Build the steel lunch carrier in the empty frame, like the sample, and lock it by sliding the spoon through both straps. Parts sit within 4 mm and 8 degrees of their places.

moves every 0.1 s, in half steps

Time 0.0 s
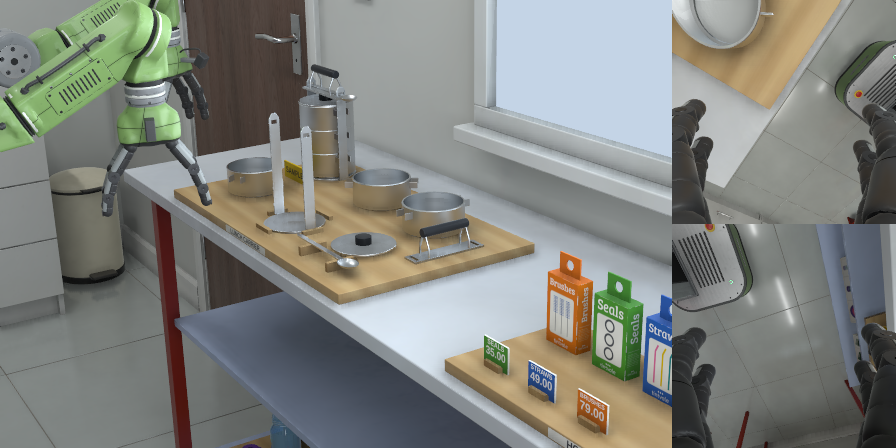C519 R429623653500600500598500522126t518426647i518574647m482574647r482426647e363589624 L420623774503600500452502412126t518574647i518426647m482426647r482574647e355582736

R498498499 L498498499
L498484499
L498464499
L498450499
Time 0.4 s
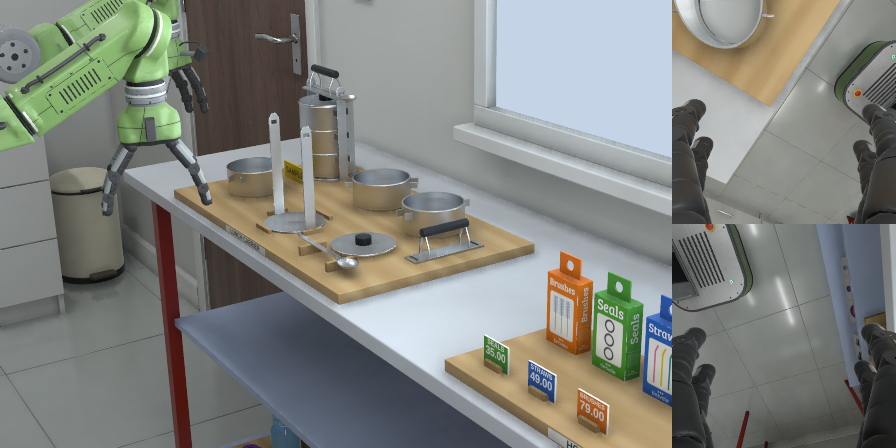C519 R430623654500600500598500521126t518426647i518574647m482574647r482426647e363589624 L420619775503600500452502412126t518574647i518426647m482426647r482574647e355580736

L498452499
L498466499
R498500499
hold
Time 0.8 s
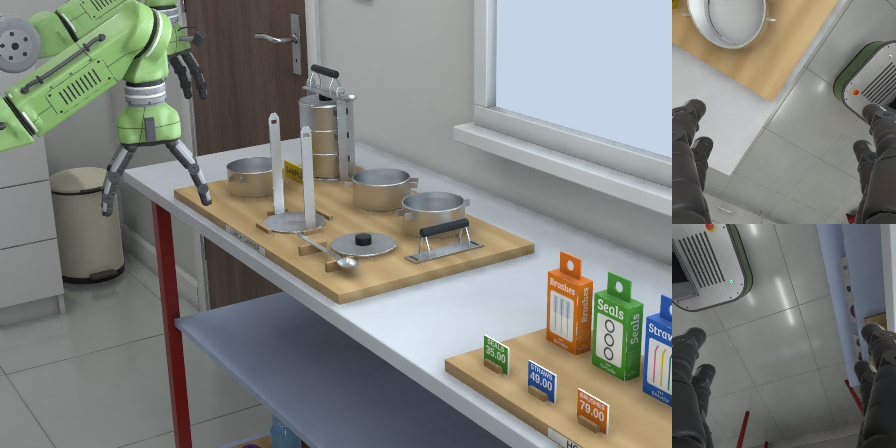C519 R429623653500600500598500521126t518426647i518574647m482574647r482426647e363589624 L420613775503600500452502412126t518574647i518426647m482426647r482574647e356576736

hold
hold
L497498496
L497496496
R498488499e502490501 L498488499e502488501
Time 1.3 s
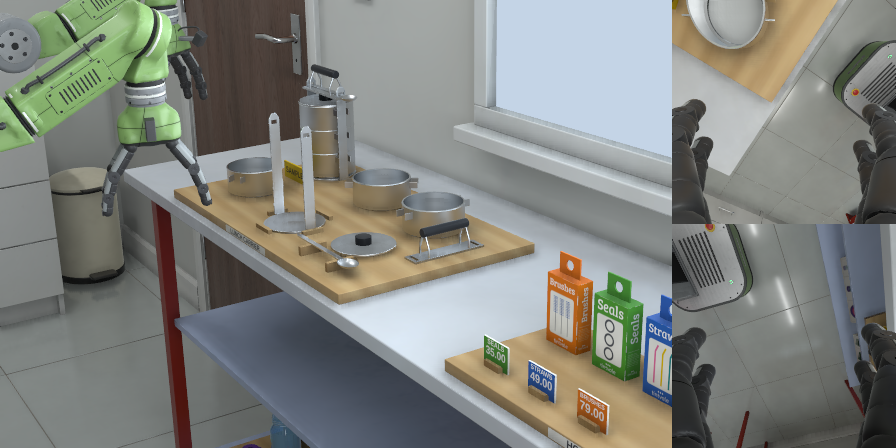C519 R429623653500600500598500522126t518426647i518574647m482574647r482426647e363589624 L420613774503600500452501412126t518574647i518426647m482426647r482574647e356576736

R498474499e502476501 L498474499e502474501
R498458499e502460501 L498458499e502460501
R496448498e502450501 L496448498e502452501
R496442498e502444501 L496440498e502446501
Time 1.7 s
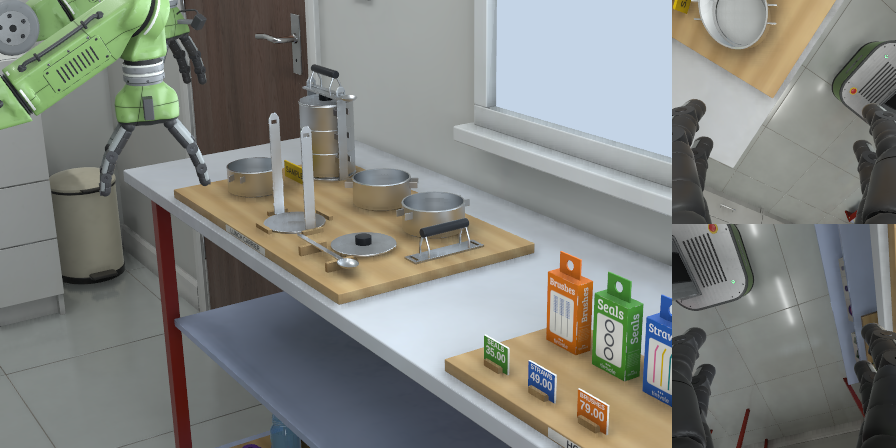C519 R429616654500600500598500522126t518426647i518574647m482574647r482426647e363581624 L420606774503600500452501412126t518574647i518426647m482426647r482574647e356568736

R499444497e502446501 L496444498e502446501
R499450497e504452502 L498450499e502452501
R498458499e502458501 L498456499e502458501
R498460499e502462501 L498460499e502460501
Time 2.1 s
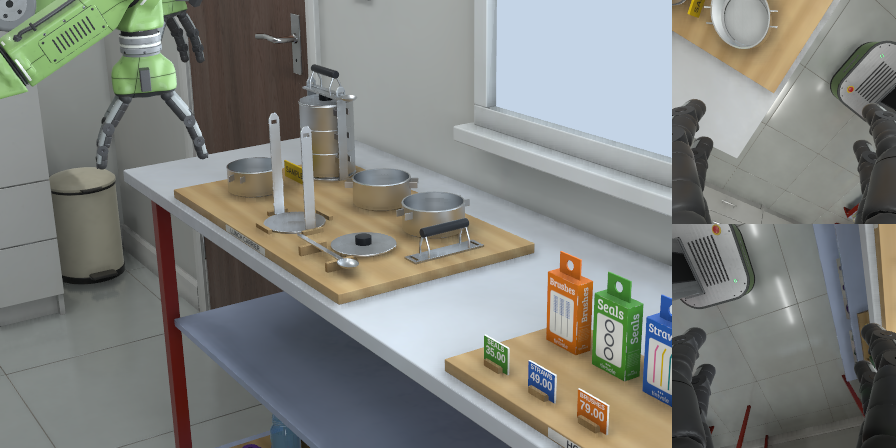C519 R429604653500600500598500522126t518426647i518574647m482574647r482426647e363571624 L420594774503600500452501412126t518574647i518426647m482426647r482574647e356558736

R498462499e502462501 L498462499e502462501
R498468499e500468500 L498470499e500466500
Re500482500 L498482499e501480498
hold
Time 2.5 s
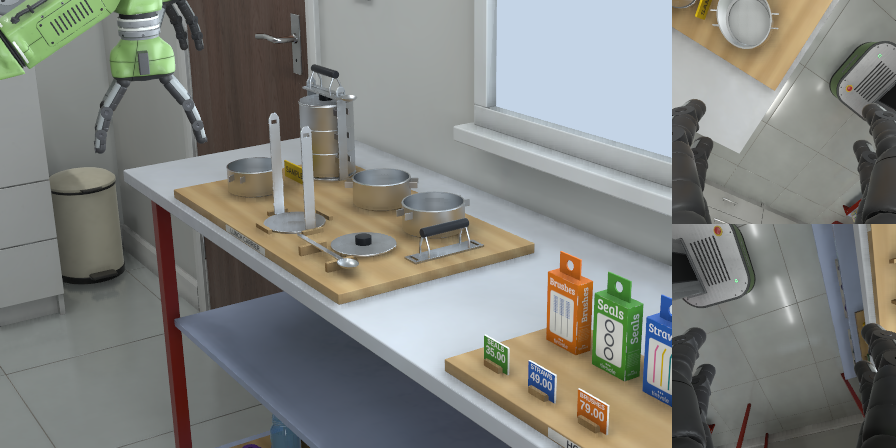C519 R429599653500600500598500522126t518426647i518574647m482574647r482426647e363564624 L420589774503600500452501412126t518574647i518426647m482426647r482574647e356551736

hold
hold
hold
hold
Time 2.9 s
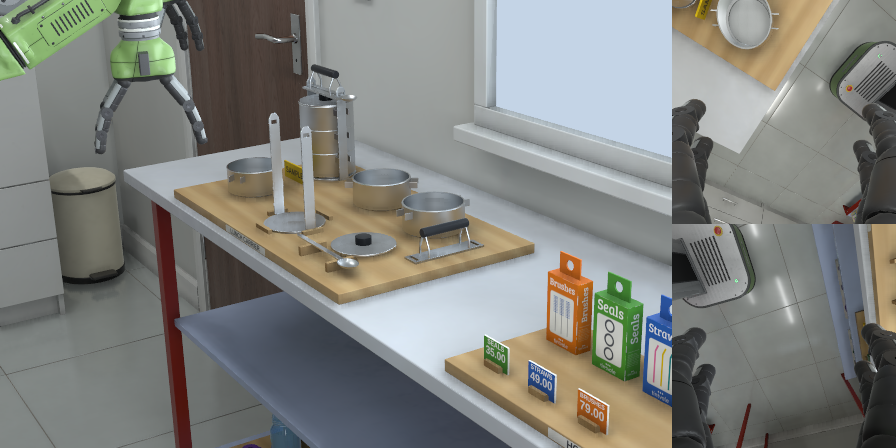C519 R430599654500600500598500522126t518426647i518574647m482574647r482426647e363564624 L420589775503600500452501412126t518574647i518426647m482426647r482574647e356551736

B504498501
B511494502
B521489503
B530484504
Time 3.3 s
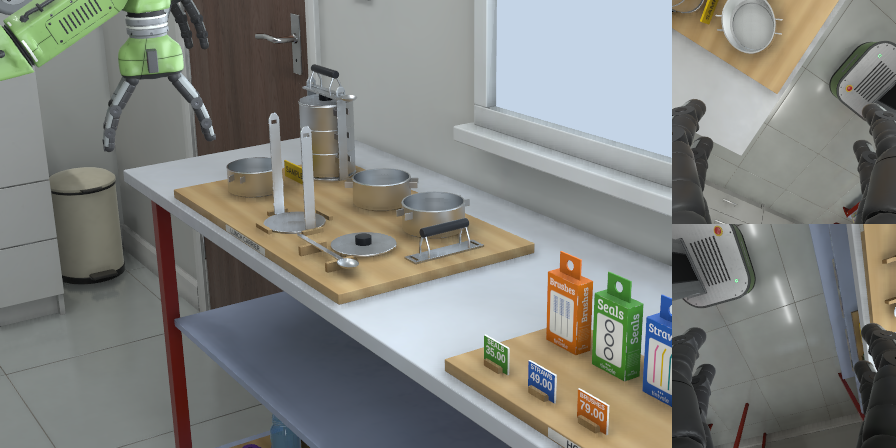C519 R434599654501600500598499522126t518426647i518574647m482574647r482426647e368564624 L424589775503600500452502412126t518574647i518426647m482426647r482574647e360551737

B538480505
B544476505
B549474506
B552472507
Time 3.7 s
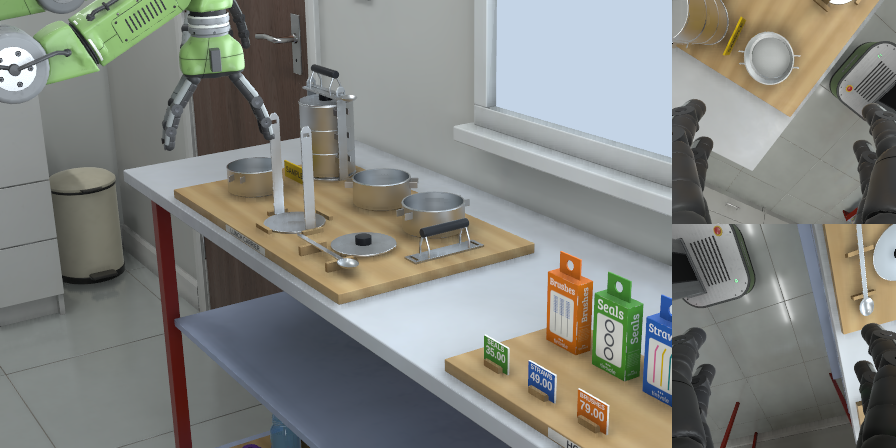C519 R458599655500600500597500524126t518426647i518574647m482574647r482426647e389564624 L446589776503600500454501411126t518574647i518426647m482426647r482574647e379551736

B554471508
B555470508
B554471507
B551473507
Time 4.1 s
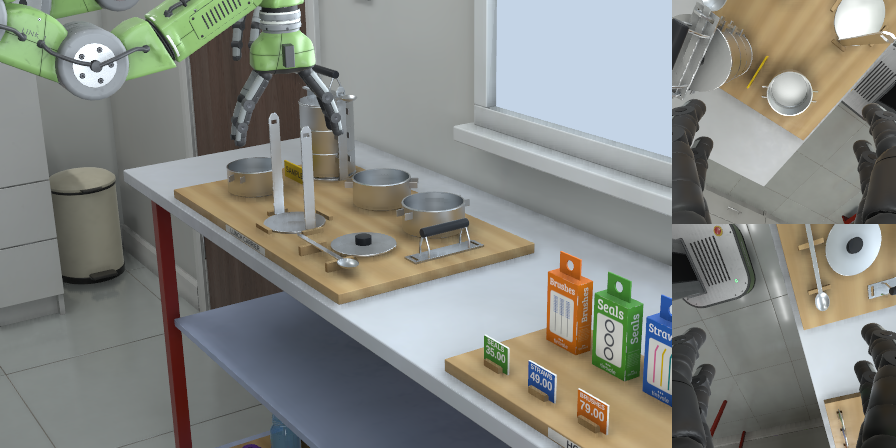C519 R483599657500600500597500526126t518426647i518574647m482574647r482426647e415564625 L469589778503600500456502410126t518574647i518426647m482426647r482574647e403551737

B548475506
B542478506
B535482505
B526486504
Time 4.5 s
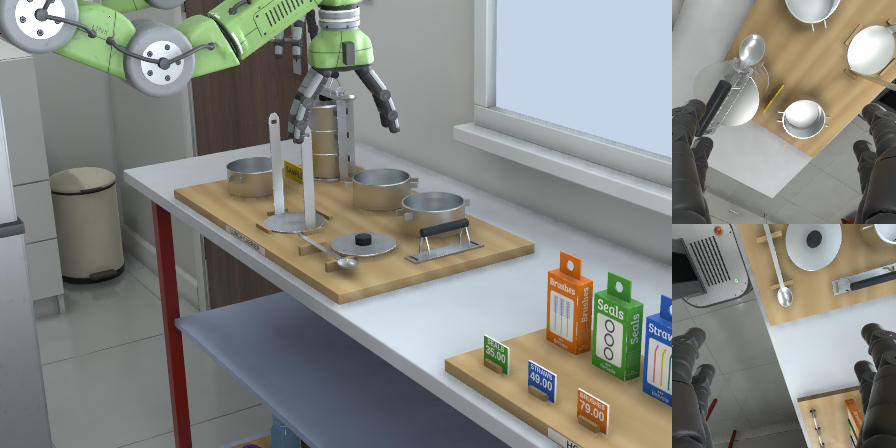C519 R503600659500600500596500527126t518426647i518574647m482574647r482426647e436564626 L486589780502600501457501410126t518574647i518426647m482426647r482574647e421551737

B518490502
B509495501
hold
hold
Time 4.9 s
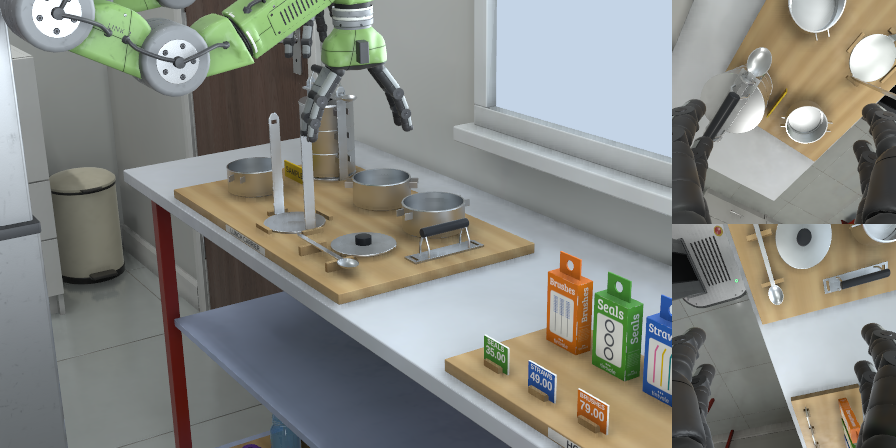C519 R506599660500600501596500528126t518426647i518574647m482574647r482426647e441564626 L489589780503600501458502409126t518574647i518426647m482426647r482574647e427551738

hold
hold
L503502499
hold
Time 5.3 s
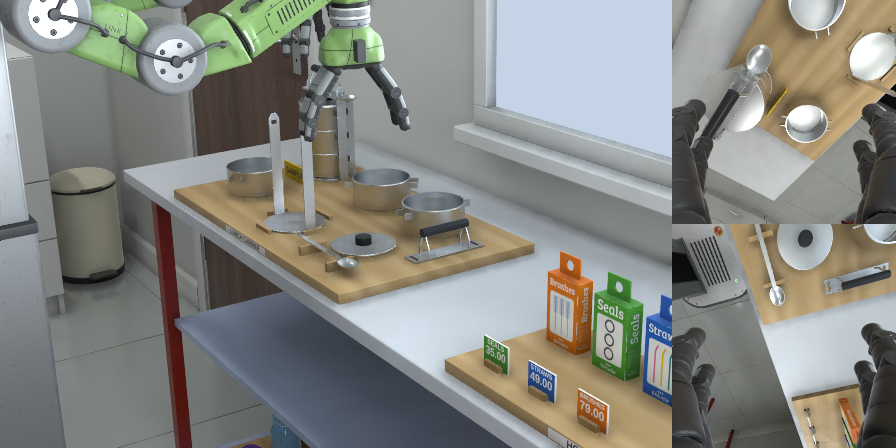C519 R506599660500600500596500528126t518426647i518574647m482574647r482426647e442564627 L489589780503600500458501409126t518574647i518426647m482426647r482574647e427551738

hold
hold
hold
hold
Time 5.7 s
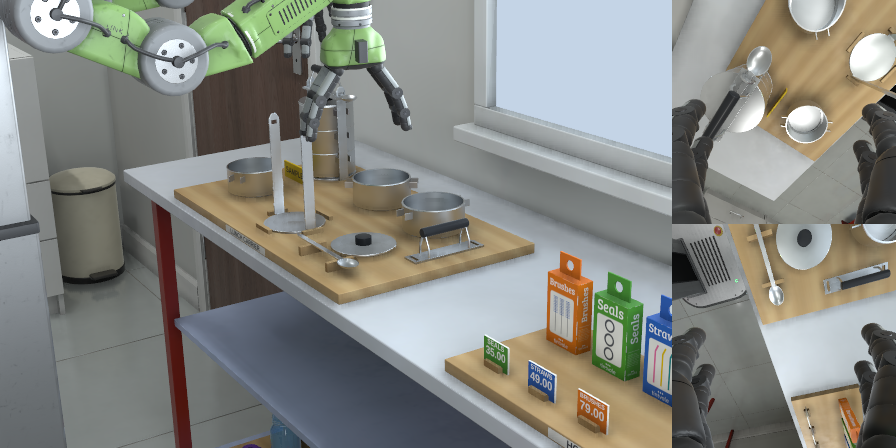C519 R506599660500600500596500528126t518426647i518574647m482574647r482426647e441564626 L489589780503600500458502409126t518574647i518426647m482426647r482574647e427551738

R507510516500490500500t500504500i500496500m500496500r500504500 L478510498500510500500t500496500i500504500m500504500r500496500
R521524534500480500500t500505500i500495500m500495500r500505500 L457524497500522500500t500495500i500505500m500505500r500495500
R532536548500472500500 L441538496500532500500t500495500i500505500m500505500r500495500
R533540556500466500500t500504501i500494502m500494502r500506502e542516531 L433542498502538501500t500496501i500506502m500506502r500494502
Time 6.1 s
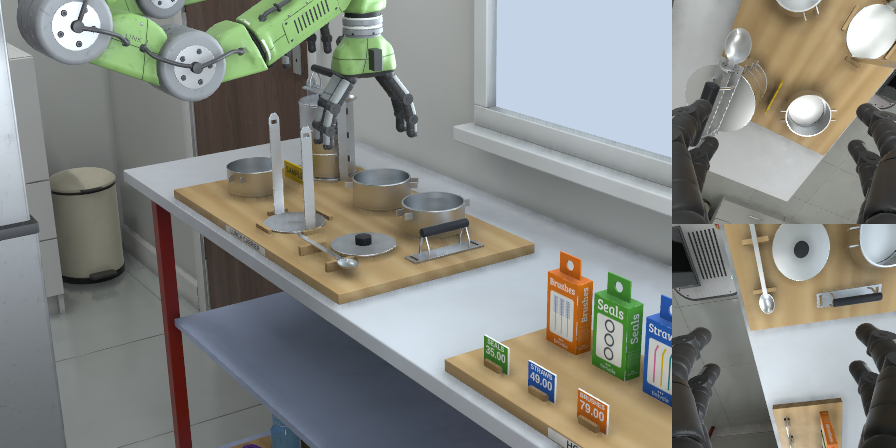C519 R510604666500600500592500539122t518431647i518569647m482569647r482431647e447567630 L482594780503600500446502416122t518569647i518431647m482431647r482569647e421555735

R535542562501464498500t500515503i500477504m500477504r500523504e541510532 L429546496501540503500t500485503i500523504m500523504r500477504
R535542562501462498500t500501501i500496501m500496501r500504501e542514535 L432548496501538503500t500499501i500504501m500504501r500496501e474512489
R536544560501462498500t500510502i500483502m500483502r500517502e526510523 L441554496499538502500t500490502i500517502m500517502r500483502e459526479
R538544561503462499500t500492498i500512497m500512497r500488497 L450558497500538500500t500508498i500488497m500488497r500512497
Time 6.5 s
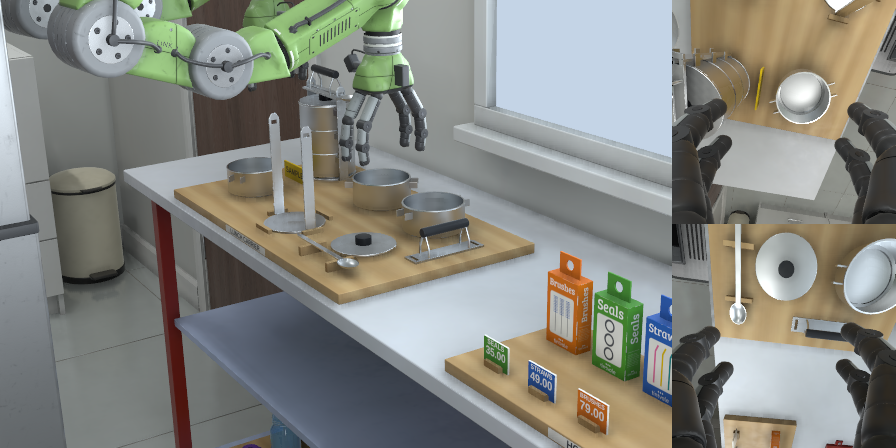C519 R517613679500600499578501562104t518438649i518557650m482557650r482443650e455569637 L468604780502600500424501435104t518562649i518443650m482443650r482557650e410561731

R539544562503464499500i500511497m500511497r500489497 L458566495502538501500
R539542562501464498500 L466570498501538503500
R538544561502462497500 L472576497501538503500
R538544561504462498500 L476578497500538500500
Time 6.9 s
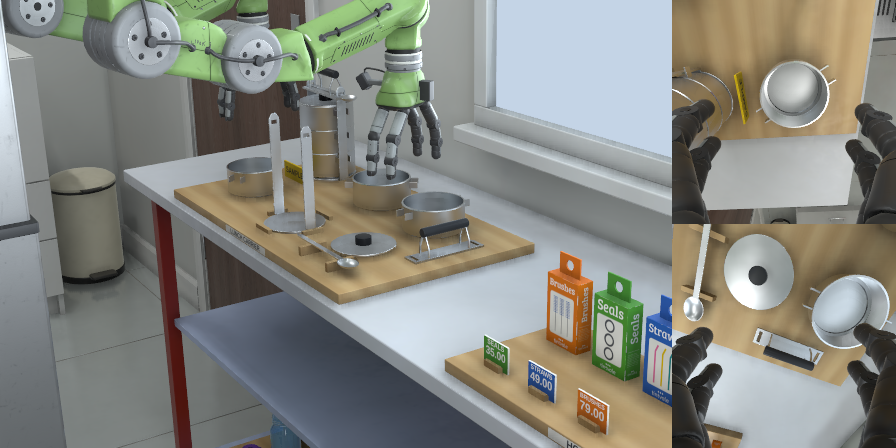C519 R526623692499600499559501580119t518432647i518567647m482567647r482433647e465569646 L461619779501600500409501458119t518568647i518433647m482433647r482567647e404568727

R537544563503462499500 L478578498500538500500
R536542560501464498500 L479574499502536501500
R535542557501464498500 L483560497502530501500
R535540554502466497500 L488544497500522500500
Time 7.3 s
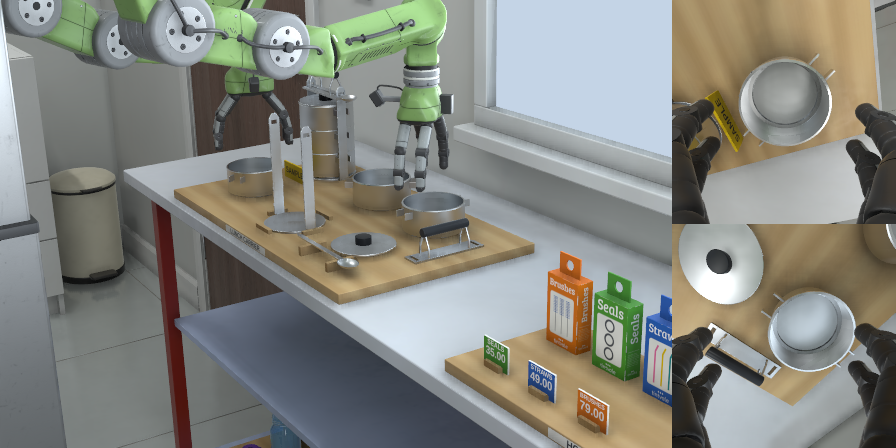C519 R534632704499600499536501593120t518432647i518568647m482568647r482432647e474566656 L457634779500600500401500483120t518568647i518433647m482433647r482567647e401574725

R528532543504474498500 L492524497500512500500
R519522530503480499500
R508510514
hold
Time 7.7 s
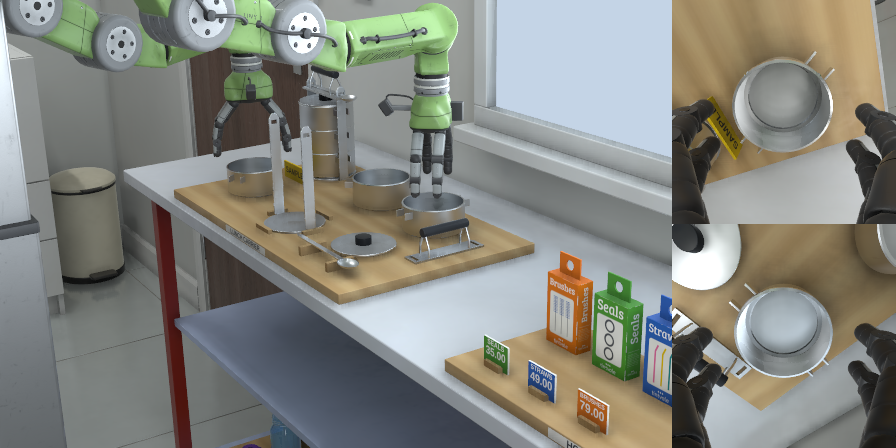C519 R538637712499600499522501598120t518432647i518568647m482568647r482432647e480563662 L456638779500600500401500488120t518568647i518433647m482433647r482567647e401575725

R497498498
R498498499501500498500
hold
hold
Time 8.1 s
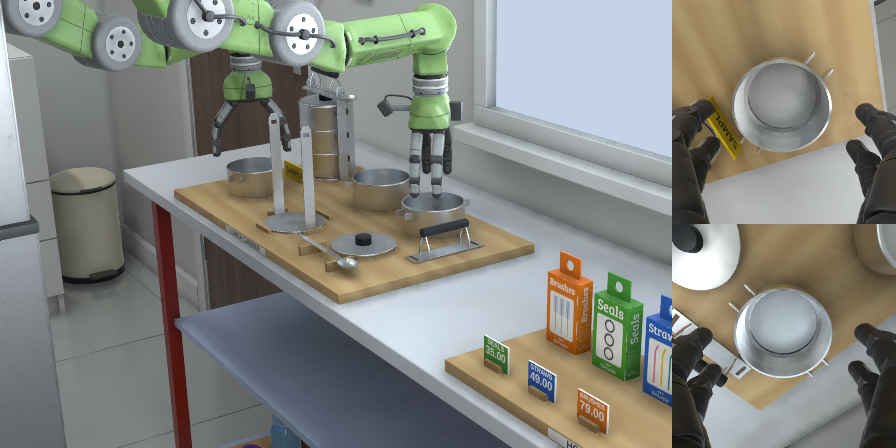C519 R538637712500600500522500598120t518432647i518568647m482568647r482432647e480563662 L456637779500600500401500488120t518568647i518433647m482433647r482567647e401575725

R499498497
hold
L498496496
hold
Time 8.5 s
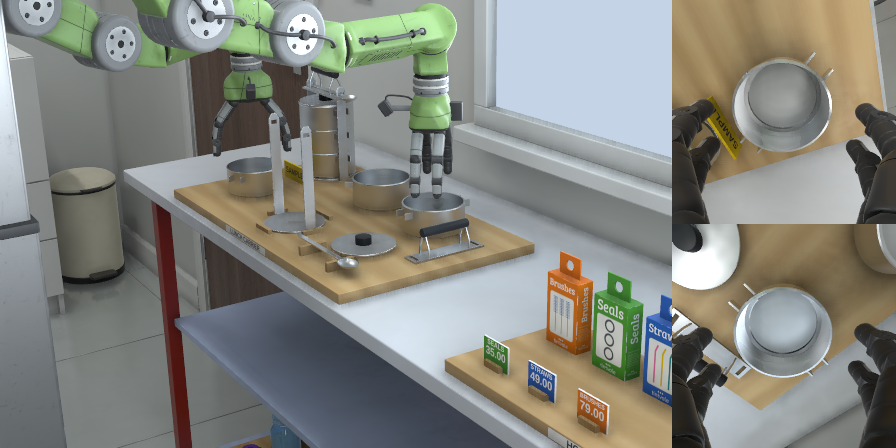C519 R538637712500600500522500598120t518432647i518568647m482568647r482432647e480563662 L456637779500600500401500488120t518568647i518433647m482433647r482567647e401575725

hold
hold
Re505484503 L501516498e505494503
L503532499e505500503
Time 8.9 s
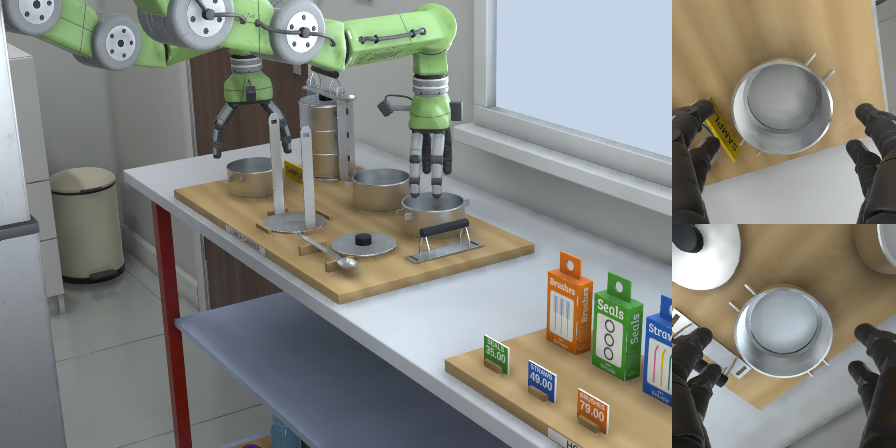C519 R538637712500600500522500598120t518432647i518568647m482568647r482432647e480562662 L456638779500600500401500488120t518568647i518433647m482433647r482567647e401575725

L503544499
L501546498
L499536497
L498524499
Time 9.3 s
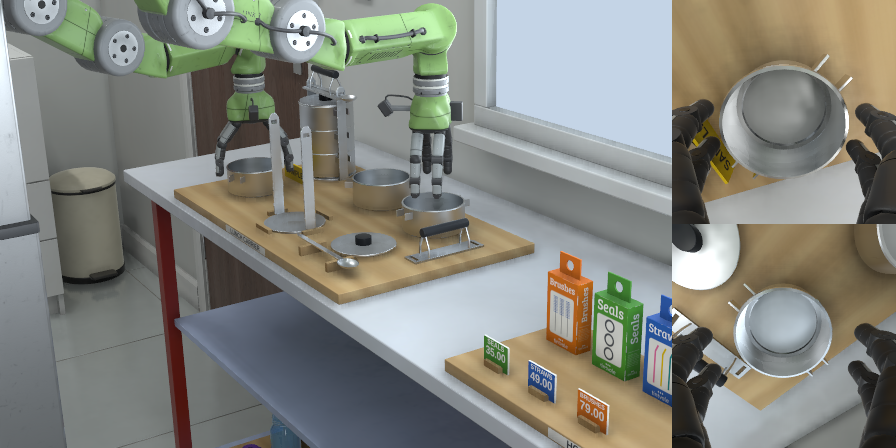C519 R538637712500600500522500598120t518432647i518568647m482568647r482432647e480562662 L457648779500600500401500488120t518568647i518433647m482433647r482567647e402577725

hold
L497502498
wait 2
Lt500497500i500502500m500502500r500498500
Lt500491500i500507500m500507500r500493500
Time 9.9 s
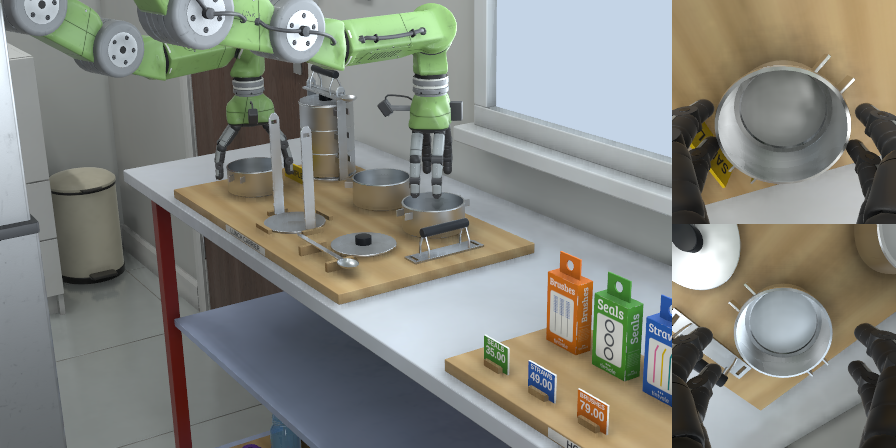C519 R538637712500600500522500598120t518432647i518568647m482568647r482432647e480562662 L456649779500600500401500488119t518568647i518433647m482433647r482567647e401577725

Lt500488500i500511500m500511500r500489500
L499498497t500490500i500511500m500511500r500489500
Lt500494499i500510499m500510499r500490499
Lt500504500i500502500m500501500r500499500
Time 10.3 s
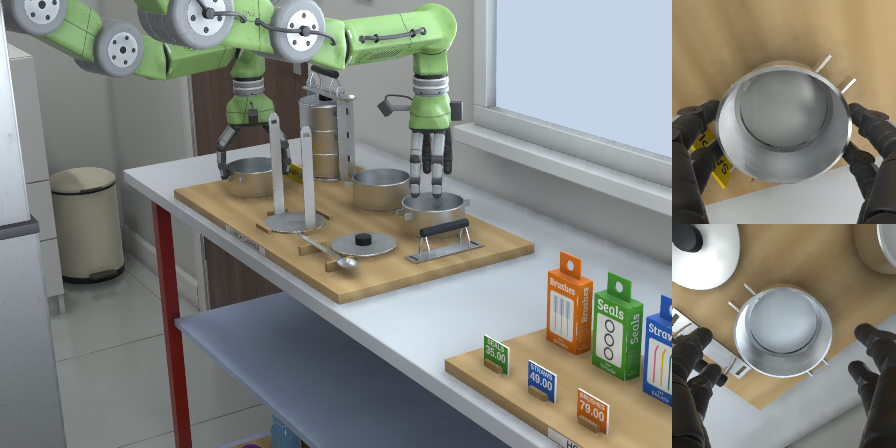C519 R538637712500600500522500598120t518432647i518568647m482568647r482432647e480562662 L457649779500600500401500488101t518559647i518441647m482442647r482558647e401578725

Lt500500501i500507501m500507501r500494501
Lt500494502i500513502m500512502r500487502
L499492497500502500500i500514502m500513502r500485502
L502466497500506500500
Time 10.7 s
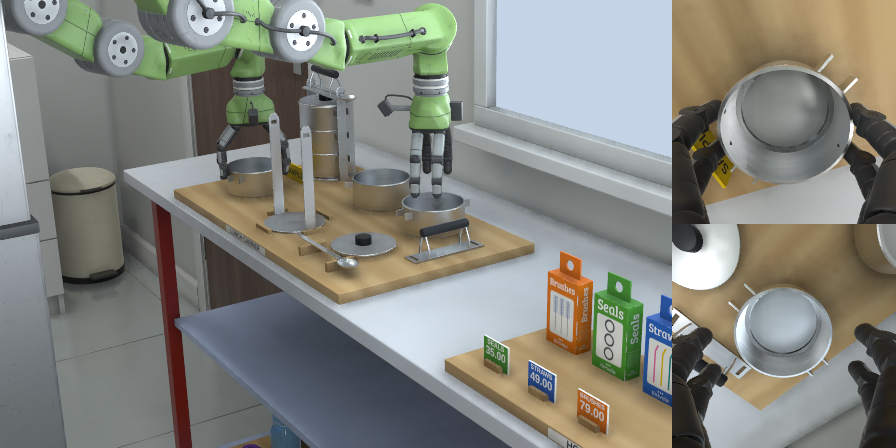C519 R538637712500600500522500598120t518432647i518568647m482568647r482432647e480562662 L457649779500600500401500488101t518560647i518443647m482444647r482558647e401577725

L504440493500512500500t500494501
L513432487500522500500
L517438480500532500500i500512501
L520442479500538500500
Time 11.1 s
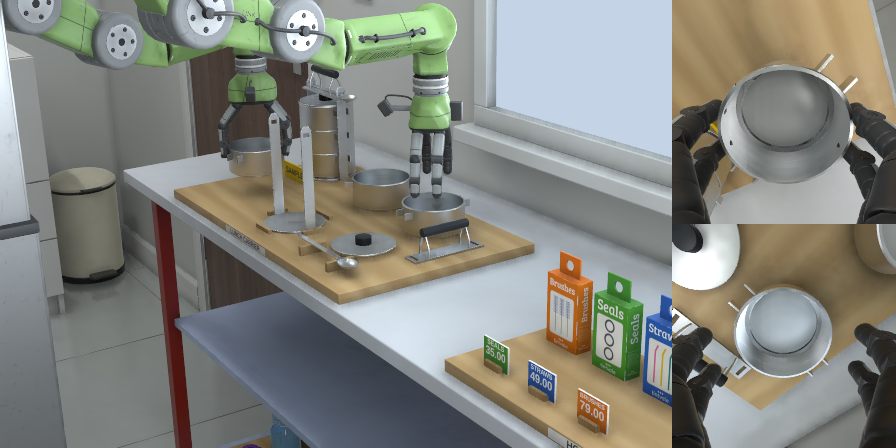C519 R538637712500600500522500598120t518432647i518568647m482568647r482432647e480562662 L459637777500600500400500504101t519560647i518443647m482444647r482558647e402573724

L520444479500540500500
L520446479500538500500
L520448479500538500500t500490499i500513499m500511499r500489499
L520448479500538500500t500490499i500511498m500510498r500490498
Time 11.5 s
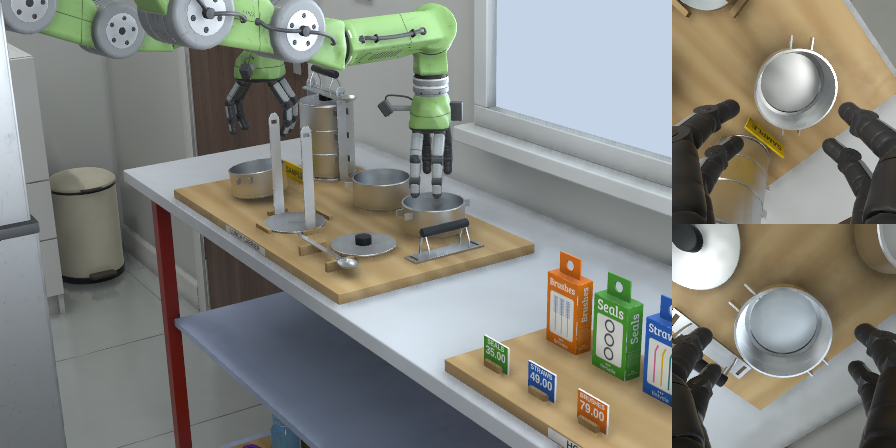C519 R538637712500600500522500598120t518432647i518568647m482568647r482432647e480562662 L463625773501600500405500531081t519553648i518456648m482456648r482544648e403569724

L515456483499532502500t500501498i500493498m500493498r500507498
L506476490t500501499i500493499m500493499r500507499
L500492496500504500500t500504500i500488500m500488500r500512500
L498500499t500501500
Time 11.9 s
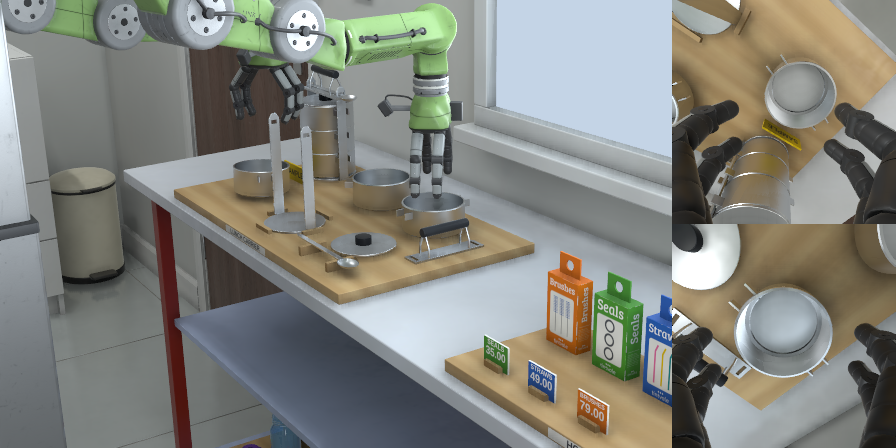C519 R538637712500600500522500598120t518432647i518568647m482568647r482432647e480562662 L466620771500600500411500545081t519550647i518453646m482453647r482547647e405566724

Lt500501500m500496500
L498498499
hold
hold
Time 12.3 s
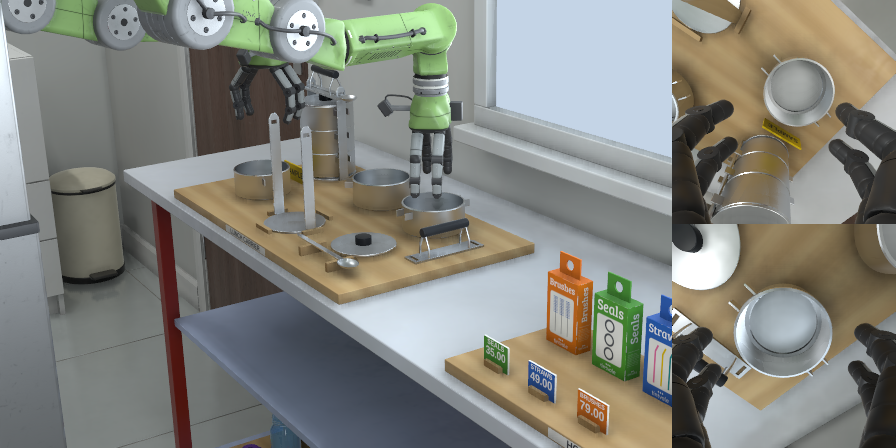C519 R538637712500600500522500598120t518432647i518568647m482568647r482432647e480562662 L466620771500600500410500545086t519551647i518449647m482449647r482551647e405566724

R499482497 L493514500500496500500t500506500i500494500m500494500r500506500
R499460497 L486538503500492500500t500511500i500488500m500489500r500512500
R499442497 L481558507500486500500t500513500i500484500m500484500r500516500
R498434499 L479566511500484500500t500512500
